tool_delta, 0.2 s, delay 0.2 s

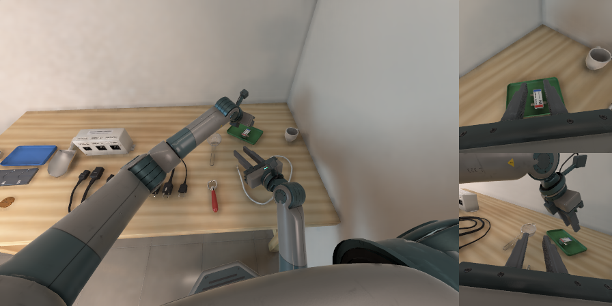R 46 527 437, -49 26 84, 86 0 50, 34. L 89 553 655, 39 70 60, 84 0 -55, 38. Camera 647, 0 77 63, 100 0 0

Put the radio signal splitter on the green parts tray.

R500500500 L503500467500500500500
